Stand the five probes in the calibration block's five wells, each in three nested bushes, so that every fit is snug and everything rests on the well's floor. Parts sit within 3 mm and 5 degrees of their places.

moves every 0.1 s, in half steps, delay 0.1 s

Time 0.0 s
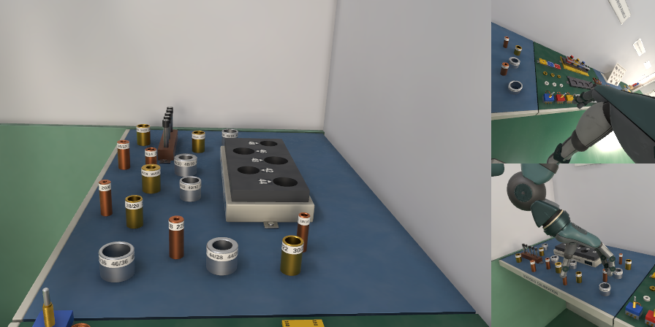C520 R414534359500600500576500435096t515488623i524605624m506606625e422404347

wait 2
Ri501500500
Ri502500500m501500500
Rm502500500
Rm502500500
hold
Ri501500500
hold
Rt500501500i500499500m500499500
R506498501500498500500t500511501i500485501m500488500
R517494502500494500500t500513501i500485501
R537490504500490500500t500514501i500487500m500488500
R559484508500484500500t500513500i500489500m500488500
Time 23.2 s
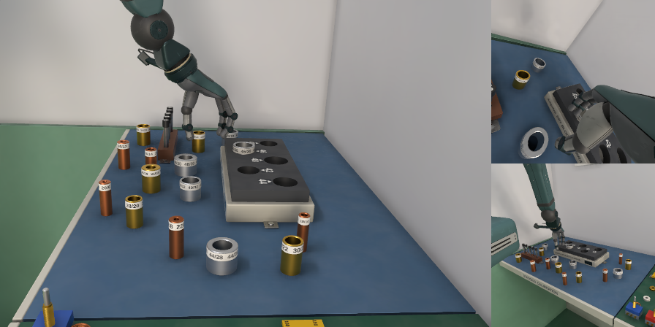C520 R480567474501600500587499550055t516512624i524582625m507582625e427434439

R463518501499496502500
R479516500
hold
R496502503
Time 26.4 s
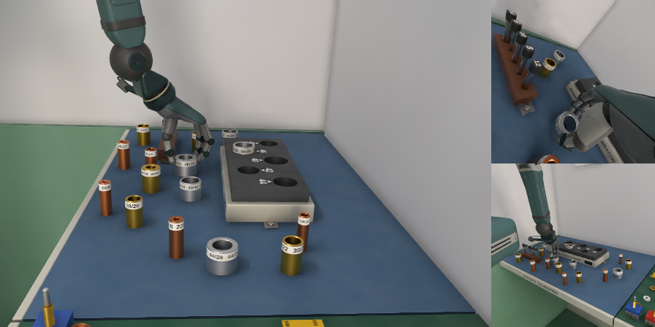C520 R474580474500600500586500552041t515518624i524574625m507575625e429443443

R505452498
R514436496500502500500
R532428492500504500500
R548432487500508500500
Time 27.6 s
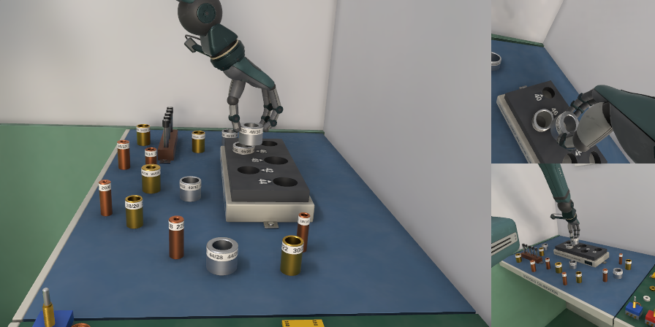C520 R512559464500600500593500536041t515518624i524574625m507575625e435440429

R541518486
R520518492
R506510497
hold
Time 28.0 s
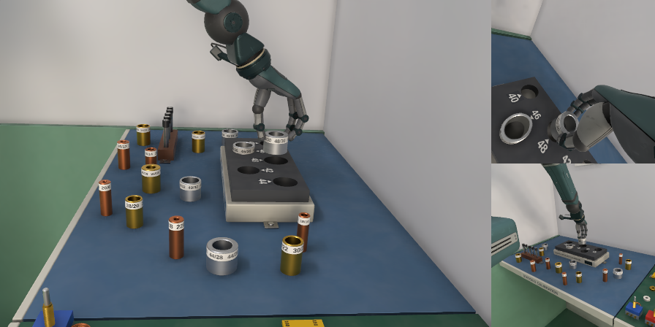C520 R520562461500600500594500533041t515518624i524574625m507575625e437446428

R501500498
R501500498500500500500
hold
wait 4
R500508500
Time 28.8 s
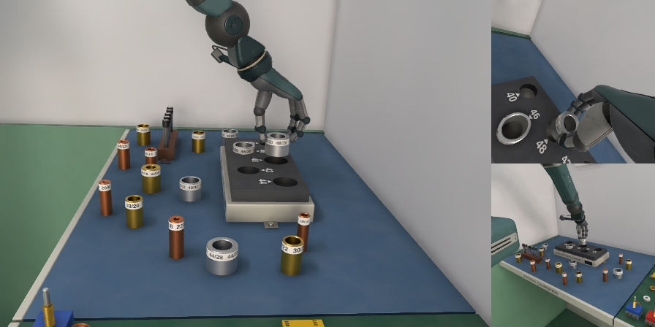C520 R520562461500600500594500533041t515518624i524574625m507575625e437446428

R500516500
R500520500
R500516500
R500514500
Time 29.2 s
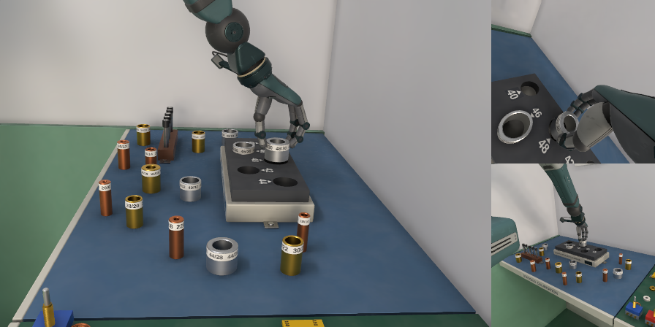C520 R521566461500600500594500533041t515518624i524574625m507575625e438449428

R500512500
hold
R500502500
hold
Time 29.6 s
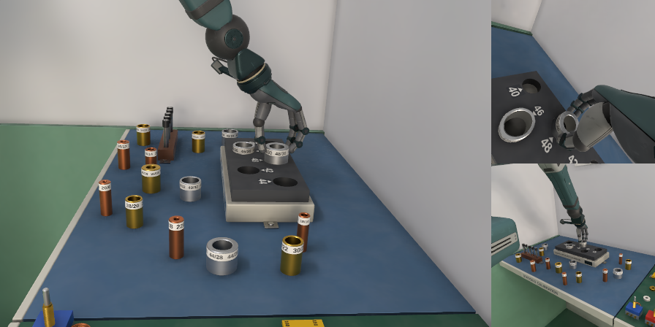C520 R520568461500600500594500533041t516518624i524574625m507575625e438450428

hold
R500506500
R499516502
R499520502
R500518500t500507499i499497500m500497499
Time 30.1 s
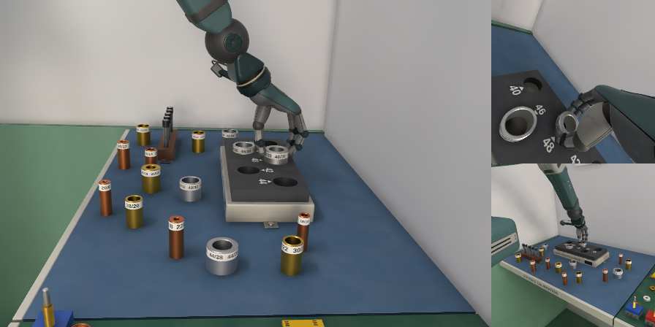C520 R520570461500600500594500533041t516518624i524574625m507575625e439452428

Rt500502500i500499500m500499500
R500502500t500499500i500501500m500501500
Rt500497500i500503500m500503500
Rt500496500i500505500m500504500
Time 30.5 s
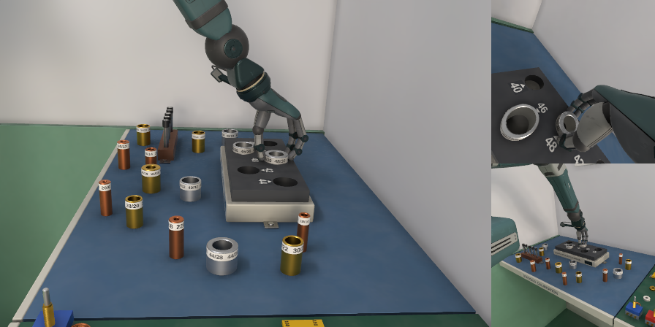C520 R520572461500600500594500533045t515516625i524576625m507576625e439454428

hold
Rm500502500
hold
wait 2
R498490499
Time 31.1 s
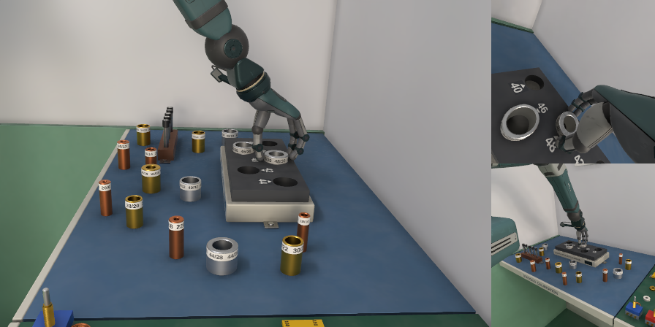C520 R520572461500600500594500533051t515513625i524580625m507580625e439453428

R495478497t500502500i500499500m500499500
R480466491t500506500i499497500m499497500
R460462481t500502500i500499500m500499500
R434472470
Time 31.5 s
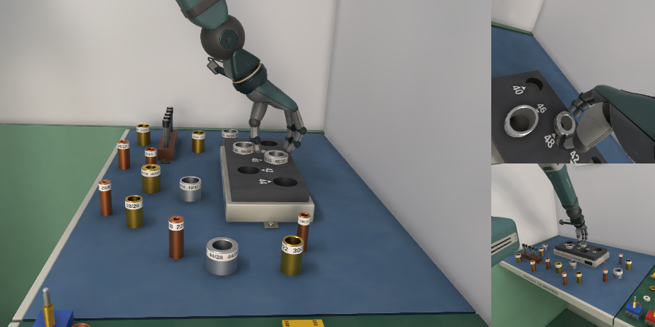C520 R516566460501600500594499533046t515517625i524578625m506578625e437445428

R418490463499502502500
R409506459
R405512457499502502500
R407516458500502500500
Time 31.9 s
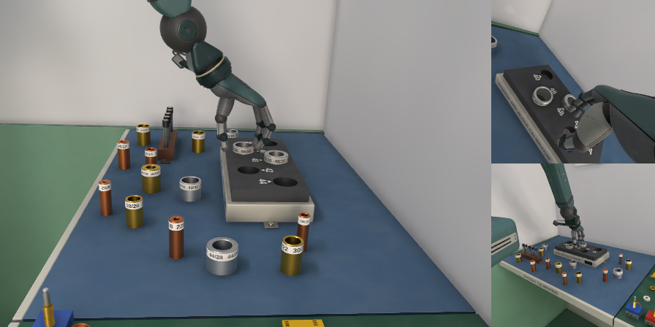C520 R498565451500600500595500532048t515516625i524578625m507578625e433435425

R411516459500502500500
R423518466499502502500
R442518474499502502500
R462516482
